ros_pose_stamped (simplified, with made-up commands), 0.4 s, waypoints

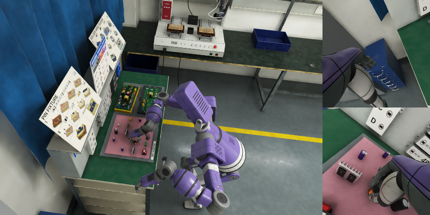R 552 -14 40, 0 0 -100, 100 -5 0, 13, tips 15 32 124, 24 59 126, 7 61 125, -10 41 64. L 420 380 197, 0 0 -100, -97 -26 0, 96, tips 15 12 123, 21 -106 124, 4 -106 125, -13 -107 122. Base. Camera 373 950 1480, 1 -68 -73, -100 -7 6
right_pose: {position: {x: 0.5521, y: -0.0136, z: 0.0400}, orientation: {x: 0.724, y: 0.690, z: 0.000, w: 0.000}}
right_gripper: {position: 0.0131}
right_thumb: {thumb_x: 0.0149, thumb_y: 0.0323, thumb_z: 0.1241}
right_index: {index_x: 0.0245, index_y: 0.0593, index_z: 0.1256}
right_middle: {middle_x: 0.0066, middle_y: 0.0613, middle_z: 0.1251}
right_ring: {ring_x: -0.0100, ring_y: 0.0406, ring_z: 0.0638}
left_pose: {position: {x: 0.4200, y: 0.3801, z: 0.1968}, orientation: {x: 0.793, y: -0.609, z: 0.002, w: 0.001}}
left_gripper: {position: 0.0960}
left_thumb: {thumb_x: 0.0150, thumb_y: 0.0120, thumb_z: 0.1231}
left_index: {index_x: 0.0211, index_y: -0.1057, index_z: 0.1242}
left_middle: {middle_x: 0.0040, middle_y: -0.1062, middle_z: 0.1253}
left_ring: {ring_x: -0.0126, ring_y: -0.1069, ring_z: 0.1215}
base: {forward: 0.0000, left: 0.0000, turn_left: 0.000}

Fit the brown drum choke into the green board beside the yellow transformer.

right_pose: {position: {x: 0.5507, y: -0.0233, z: 0.0833}, orientation: {x: 0.724, y: 0.690, z: 0.000, w: 0.000}}
right_gripper: {position: 0.0000}
right_thumb: {thumb_x: 0.0157, thumb_y: 0.0406, thumb_z: 0.1221}
right_index: {index_x: 0.0236, index_y: 0.0548, index_z: 0.1243}
right_middle: {middle_x: 0.0056, middle_y: 0.0573, middle_z: 0.1231}
right_ring: {ring_x: -0.0100, ring_y: 0.0406, ring_z: 0.0608}
base: {forward: 0.0000, left: -0.0002, turn_left: 0.000}
